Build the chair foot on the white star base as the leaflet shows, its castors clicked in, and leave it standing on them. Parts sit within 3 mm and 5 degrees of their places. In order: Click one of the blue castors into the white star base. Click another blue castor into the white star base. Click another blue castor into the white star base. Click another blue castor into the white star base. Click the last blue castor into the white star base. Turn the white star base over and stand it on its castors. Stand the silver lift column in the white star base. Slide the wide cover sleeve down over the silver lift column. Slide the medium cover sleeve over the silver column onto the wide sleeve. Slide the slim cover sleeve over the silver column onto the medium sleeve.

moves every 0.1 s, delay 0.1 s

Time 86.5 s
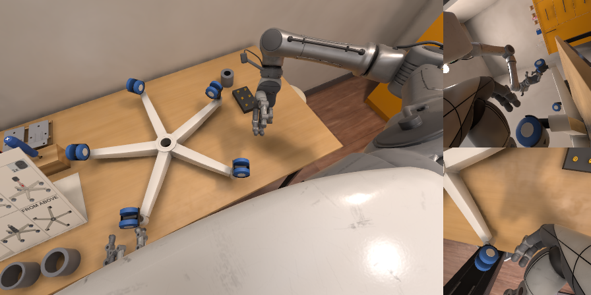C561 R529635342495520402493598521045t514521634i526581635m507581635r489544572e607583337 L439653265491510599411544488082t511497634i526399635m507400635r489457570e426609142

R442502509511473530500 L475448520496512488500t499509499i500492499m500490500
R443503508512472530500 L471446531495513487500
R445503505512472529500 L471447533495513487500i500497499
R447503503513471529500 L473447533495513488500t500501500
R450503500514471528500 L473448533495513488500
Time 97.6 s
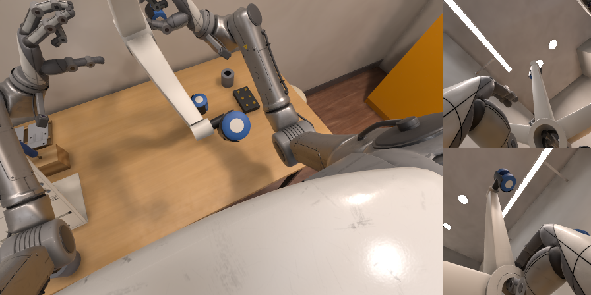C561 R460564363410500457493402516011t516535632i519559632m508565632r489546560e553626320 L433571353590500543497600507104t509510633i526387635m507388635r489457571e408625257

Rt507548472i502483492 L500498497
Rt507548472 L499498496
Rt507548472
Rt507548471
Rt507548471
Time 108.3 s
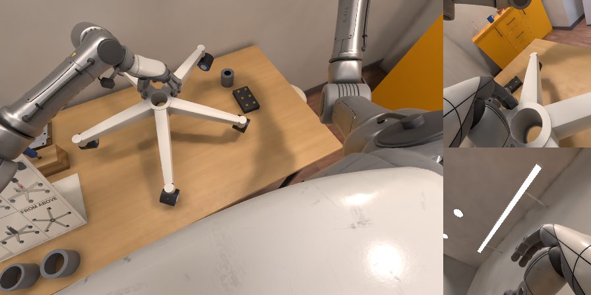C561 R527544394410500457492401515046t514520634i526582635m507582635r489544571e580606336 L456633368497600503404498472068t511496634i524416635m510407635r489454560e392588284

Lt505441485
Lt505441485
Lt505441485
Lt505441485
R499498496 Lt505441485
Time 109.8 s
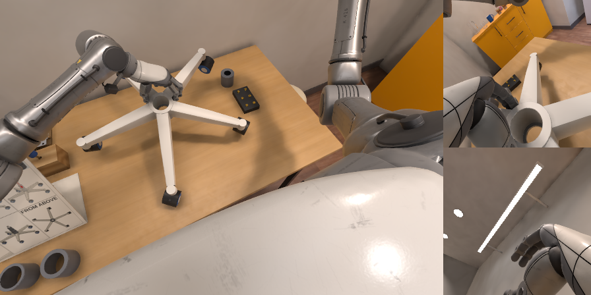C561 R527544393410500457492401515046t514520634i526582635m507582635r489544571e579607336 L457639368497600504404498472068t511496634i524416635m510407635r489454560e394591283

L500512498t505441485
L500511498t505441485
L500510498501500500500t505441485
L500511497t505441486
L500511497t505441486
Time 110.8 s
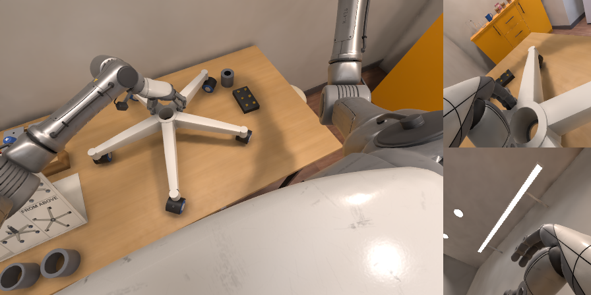C561 R527544393410500457492401515046t514520634i526582635m507582635r489544571e579607336 L457652368499600503404500472068t511496634i524416635m510406636r489454560e397597282

Lt505441485
Lt502460495i500517497m497520496
Lt500490501i500504500m499505500
Lt500501500i500499500m500499500
hold
Lt500499500i500499500m500499500
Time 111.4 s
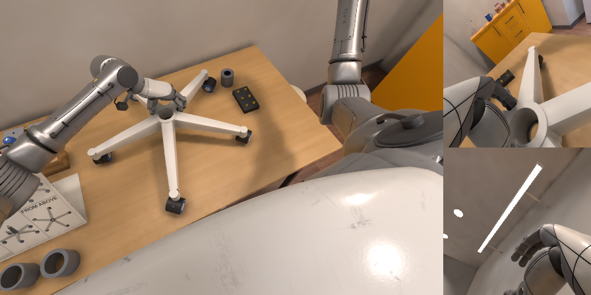C561 R527544393410500457492401515046t514520634i526582635m507582635r489544571e579607336 L457652368499600504404500472073t511499634i523415635m510405636r489454560e396597282

Lt500499500i500499500m500499500
Lt500502500i500496500m500497500
Lt499505499i501489500m498493499r500502504
Li502483500m497493500r500503507
Li502488500m498497500r500502508
Lt500500501i501496500m499501500r500501506
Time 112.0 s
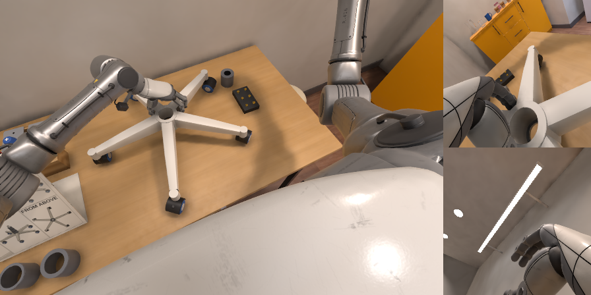C561 R527544393410500457492401515046t514520634i526582635m507582635r489544571e579607336 L457652368498600504404500472088t510503633i525400635m508397636r489456566e396597282

L499498499t500498501r500500504
hold
L500497499m499501500
L500497498t500499500
L500495498
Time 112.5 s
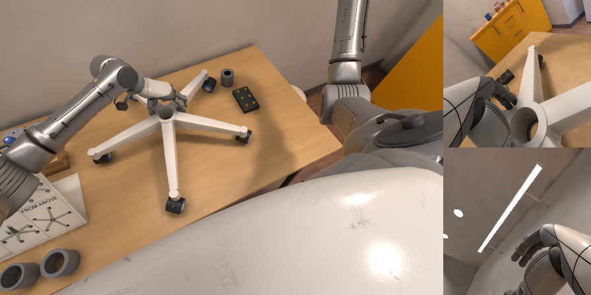C561 R527544393410500457492401515046t514520634i526582635m507582635r489544571e579607336 L457651368498600504404500472087t510502634i525399635m507399635r489457571e396597282

L500492498
L500482498
L500471498t500499500i500501500m500501500
L500458498t500486501i500507501m500507500r500500499
L499449498498498498500t501474500i500514501m500513499r500500497
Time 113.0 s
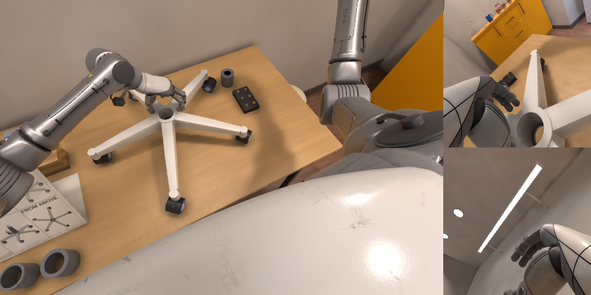C561 R527544393410500457492401515046t514520634i526582635m507582635r489544571e579607336 L457643368498600504404500472084t510500634i525399635m507400635r489457571e393593283

L494444500493494493500t500503499i501498500m500498500r500500501
L489445503487491487500t499507499i500497499m500496500
L484450505484488484500t498514499i500492499m500492500e495476511
L482455506482487483500
L481458507482487483500
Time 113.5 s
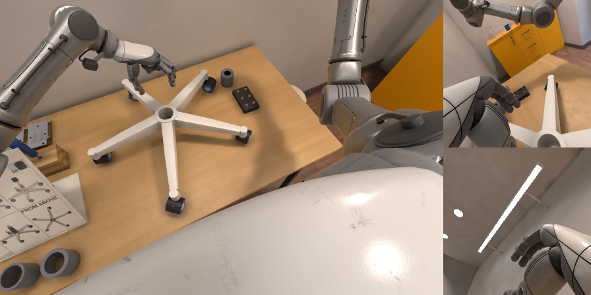C561 R527544393410500457492401515046t514520634i526582635m507582635r489544571e579607336 L453616369517598487410510457080t511497634i525401635m507401635r489457571e389581287

L480457507482487483500m500499500
L479456507483487483500
L479456506486489486500
L483462504491493491500
L489471502496497496500
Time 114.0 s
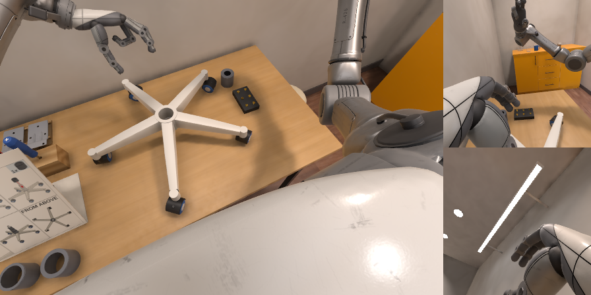C561 R527544393410500457492401515046t514520634i526582635m507582635r489544571e579607336 L444593372547582467425517436083t510499634i525400635m507400635r489457571e387573289

L495485500
hold
L500500498500500500500
hold
hold
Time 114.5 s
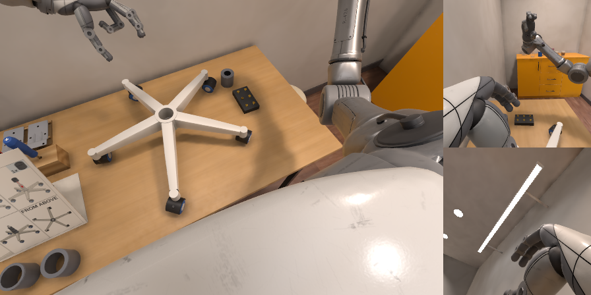C561 R527544393410500457492401515046t514520634i526582635m507582635r489544571e579607336 L442588373549580466427517434083t510499634i525400635m507400635r489457571e387571290

B501504500
B501511500
B502519500
B503526500
B504533500
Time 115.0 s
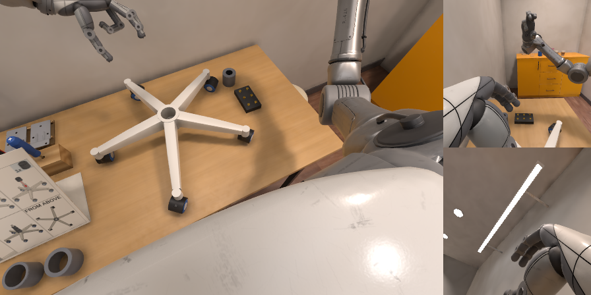C561 R526544393410500457493401515046t514520634i526582635m507582635r489544571e576607335 L442588372549581466427517434083t510499634i525400635m507400635r489457571e384571289

B505539500
B506545500
B506551500
B507556500
B507560500
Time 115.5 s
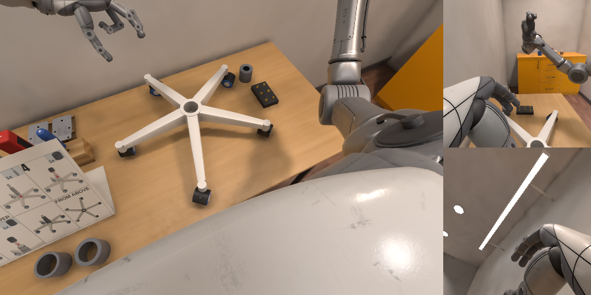C561 R526544393410500457492401515046t514520634i526582635m507582635r489544571e576607335 L442588373549580466427517434083t510499634i525400635m507400635r489457571e383571288

B508564501
B508568501
B509571500
B509574500
R499498498 B509575500
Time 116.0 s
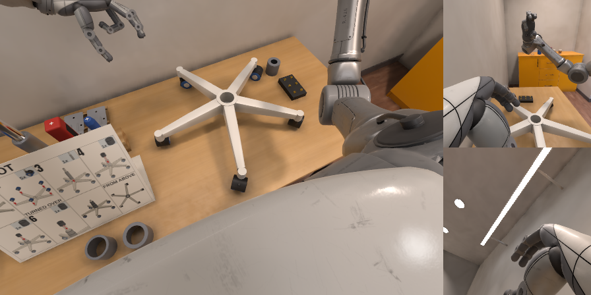C561 R527544393410500457492401515046t514520634i526582635m507582635r489544571e575607335 L442588373549580466427517434083t510499634i525400635m507400635r489457571e383571288

B509575500
B509576500
B509575501
B509573501
B509571500
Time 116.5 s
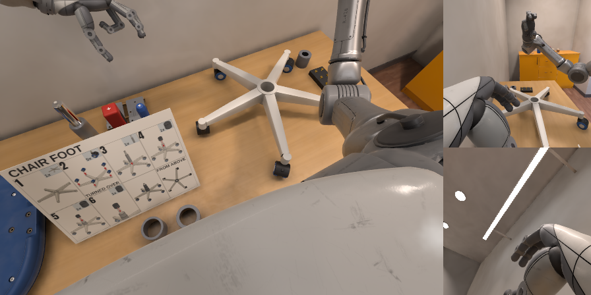C561 R527544393410500457492401515046t514520634i526582635m507582635r489544571e576607335 L443588373549580466427517434083t510499634i525400635m507400635r489457571e384571289

B508569500
B508566500
B508562500
B507557500
B506552501
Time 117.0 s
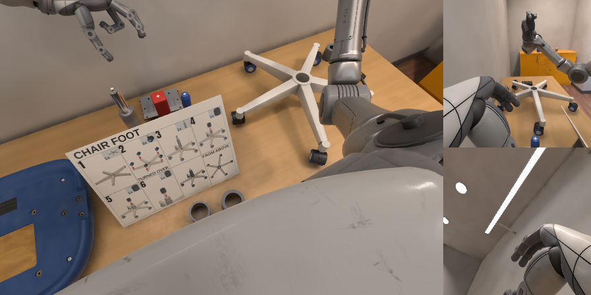C561 R527544393410500457492401515046t514520634i526582635m507582635r489544571e577607336 L443588373549580466427517434083t510499634i525400635m507400635r489457571e385571289

B506546501
B505540500
B504534500
B503527500
B503520500
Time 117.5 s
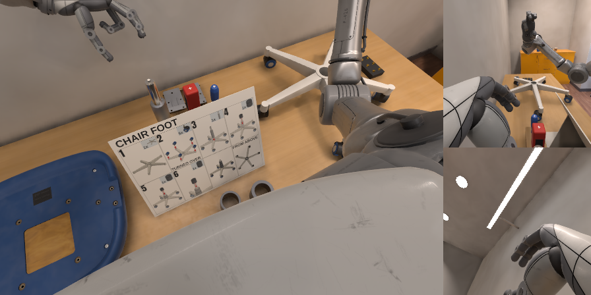C561 R527544393410500457492401515046t514520634i526582635m507582635r489544571e579607336 L443588373549580466427517434083t510499634i525400635m507400635r489457571e387571290

B502513500
hold
hold
hold
hold
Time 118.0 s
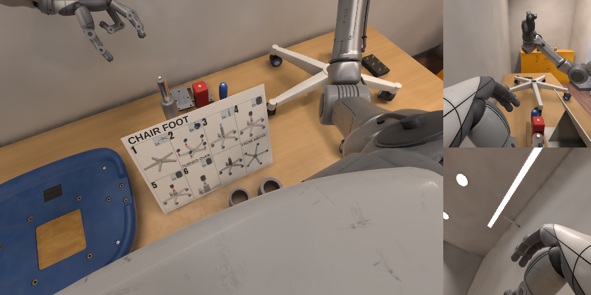C561 R527544393410500457492401515046t514520634i526582635m507582635r489544571e579606336 L443588373549580466427517434083t510499634i525400635m507400635r489457571e387571290

hold
hold
hold
hold
hold
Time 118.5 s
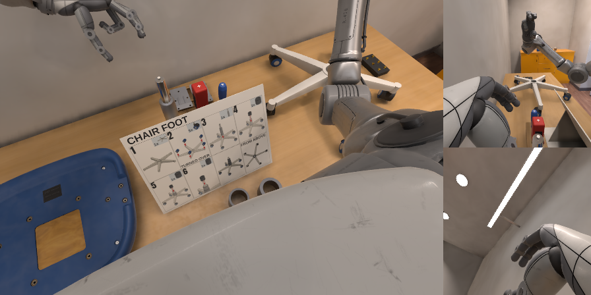C561 R527544393410500457492401515046t514520634i526582635m507582635r489544571e579606336 L443588373549580466427517434083t510499634i525400635m507400635r489457571e387571290

R500501498 L500501498
R499507498e498507502 L499507498e503507503
R499515498e498515502 L499515498e503516503
R499520499e498520502 L500520498e503521503
R499518499e498518503 L500518499e502518503
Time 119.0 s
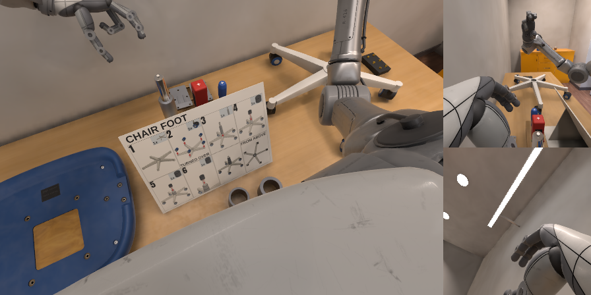C561 R527544393410500457492401515046t514520634i526582635m507582635r489544571e579608336 L442589373549580466427517434083t510499634i525400635m507400635r489457571e387573290

R499511498e498512502 L500512498e502512503
hold
R500498497
hold
hold
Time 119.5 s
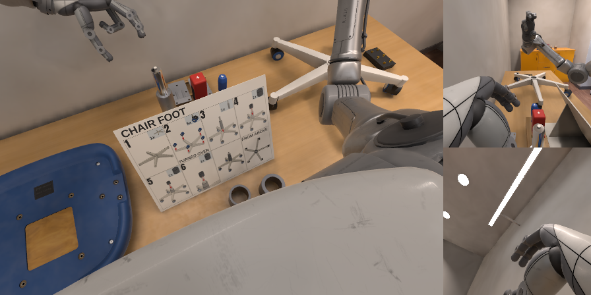C561 R527544393410500457492401515046t514520634i526582635m507582635r489544571e579607336 L443588373549580466427517434083t510499634i525400635m507400635r489457571e387571290

hold
Li500499500
Lt500502500i500496500m500498500r500501504
Lt499506500i500492500m500494500r500501522
Lt499509499i500490499m500491500r498475551
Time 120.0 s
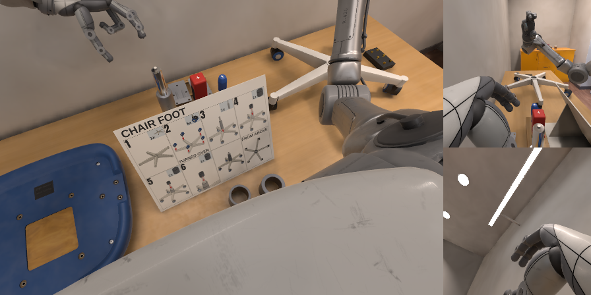C561 R527544393410500457492401515046t514520634i526582635m507582635r489544571e579607336 L443588373549580466427517434087t510500634i525397635m507398635r489458575e387571290

Lt499508499i499493499m500490500r498446554
Lt499505499r499433532
Lr502459508
Lr502479498
hold
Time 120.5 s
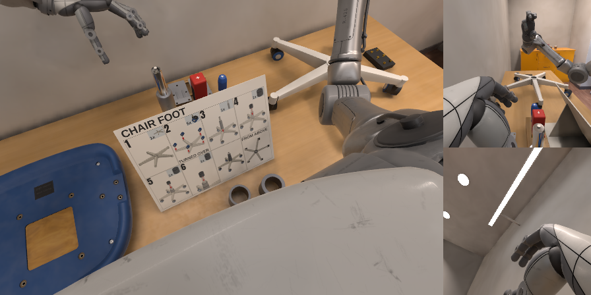C561 R527544393410500457492401515046t514520634i526582635m507582635r489544571e579607336 L443588373549580466427517434104t509510633i525388634m507387635r488393632e387571290

R501504494500500499500t499497500i500503500m500504500 L499505499499499499500t501494501i500506501m500503500r500502499
R504515487498500498500t499493500i500507500m500507500 L498517499498498498500t501491501i500510501m500507500r500508500
R508527478496501495500t498490500i500510500m500510500 L496530500495496495500t502489501i500512501m500510500r500511500
R512537470492501491500t498489500i500511500m500510500 L494540501490492490500t502490500i500510500m500510500r500511500
R515544465489501488500t498489500i500511500m500511500 L491545502486489486500t501496500i500504500m500505500r500505500
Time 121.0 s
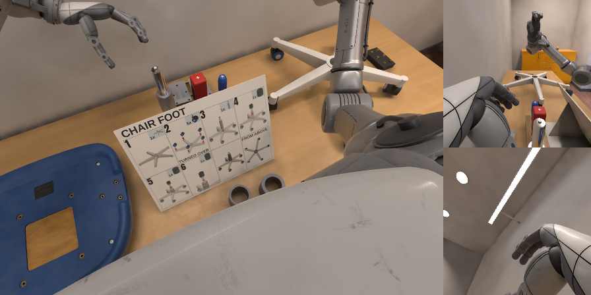C561 R529552387409503458488403520062t512512634i526590635m507590635r489544571e586614326 L442597373554576464430517430085t510499634i524400636m507396635r489398631e389578288

R516547463487501487500t498489500i500510500m500511500e539519451 L491545501485488485500t501497500i500503500m500505500r500504500
R516547462487501486500t498490500i500510500m500511500 L491542501485488485500t500498500i500501500m500501500
R516547463487501485500t498490500i500510500m500510500 L493541500484487484500t501486500i500507500m500504500
R516547464488501485500t499491499m500510500 L497541499484487485500t500499500i500501500m500502500
R516547464488501486500t499494499i500506499 L502543496485488485500t500493500i500504500m500504500
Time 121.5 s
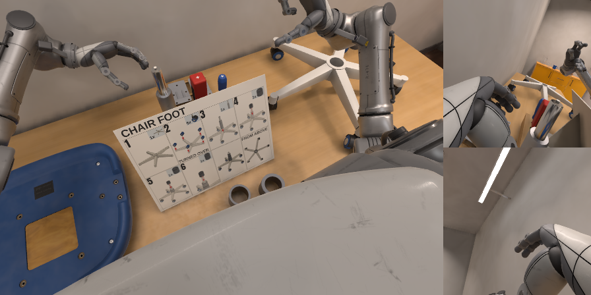C561 R537577369410515458466416542098t509494634i526608636m507608635r489544571e605621298 L439618375580546461452511413068t512488634i524407636m507403635r489404631e395590287

R515547463487500486500 L506538495488490488500t499506500i500497500m500501500
R515547463487500485500e529493454 L510531494493494493500
R515547463488501485500e528489456 L510519495497497498500
R515547464488501485500 L506508496499499500500
R513548464487501485500
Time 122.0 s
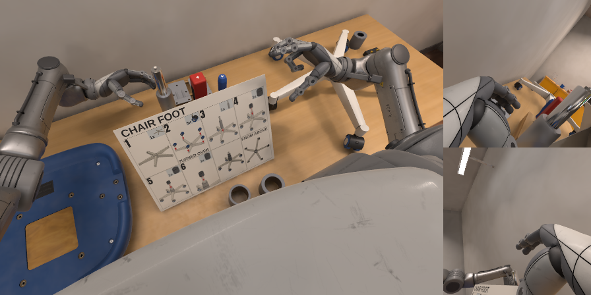C561 R545603351415527455449439560104t509490633i526612635m507613635r489544571e618618273 L443634373590528466464503407073t511493634i524404636m507404635r489404631e400598284

R513548464487501485500
R512548464487501485500
R512548464488501485500
R511548465488501485500
R510549465488501485500
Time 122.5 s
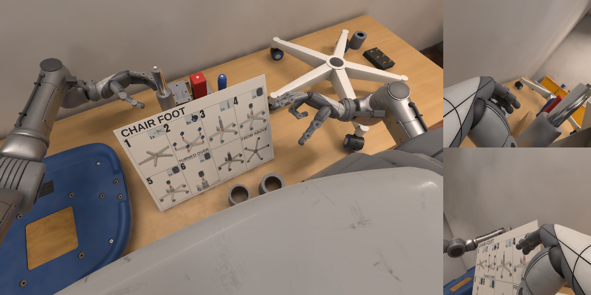C561 R552629332422536450439469573104t509490633i526612635m507613635r489544571e625612254 L443634373590528466464503407073t511494634i524404636m507404635r489404631e400598285

R507549465488501486500
R505549466488501486500
R501543470490501488500
R497534477
R495522485499500497500
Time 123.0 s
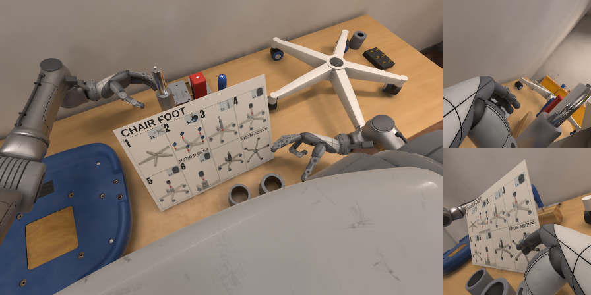C561 R554654316429541443437499578104t509490633i526612635m507613635r489544571e626609244 L443634374590528466464503407073t511494634i524404636m507404635r489404631e400598285

R497510493
R499502497
hold
hold
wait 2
R500499501 L499500499
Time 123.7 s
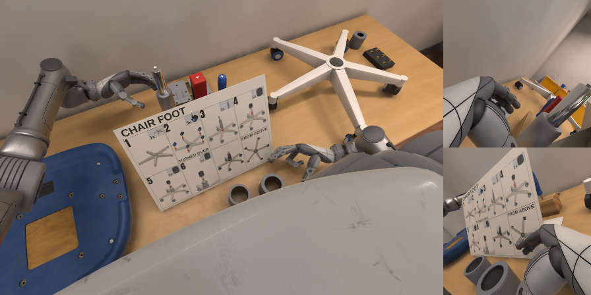C561 R553658313430542443437500578104t509490633i526612635m507613635r489544571e625609243 L443634374590528466464503407073t511494634i524404636m507404635r489404631e400598285

hold
L499499499
hold
hold
L515502493m500501500r500501500e498509491
L530507487t501497500i500504500m500505500r500505500e498520482
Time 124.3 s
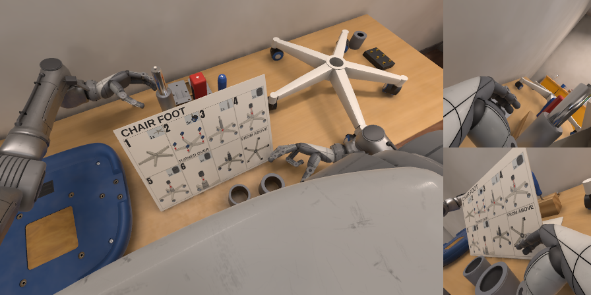C561 R554658313430542443437500578104t509490633i526612635m507613635r489544571e625609244 L443634374590528466464503407073t511494634i524404636m507404635r489404631e400599284

L541510482e501526478
L541510482i500504500m500505500r500505500e505524480
L533509486t501497500i500504500m500505500r500505500e506517487
L521506491t501497500i500504500m500505500r500505500e505511493
L513503494t501497500i500504500m500505500r500505500e504507496
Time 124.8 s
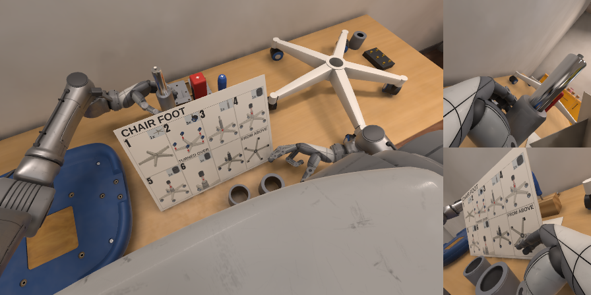C561 R553658314430542443437500578104t509490633i526612635m507613635r489544571e625609244 L461639367590528466463502407063t512490634i524410636m507412635r489412631e401610275

L509502495500500499500t501496500i501505500m500505500r500505500e503505497
L508501496t501496500i501505500m500505500r500505500
L508501496t501496500i500505500m500505500r500505500
L507501496t501496500i500506500m500505500r500505500
L505501496t501496500i500506500m500505500r500505500
